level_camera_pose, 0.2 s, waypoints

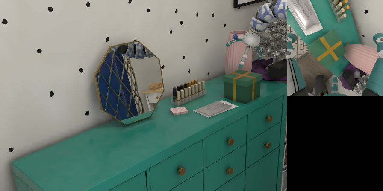R 458 535 1822, -30 89 34, 33 -24 91, 142, tips 0 -101 134, 87 50 134, -87 50 134. Camera 759, -2 36 93, 100 7 0
R614634705470589534533476591142t500500500i500500500m500500500

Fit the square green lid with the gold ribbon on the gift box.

R617629697471590533533477592142i500499501
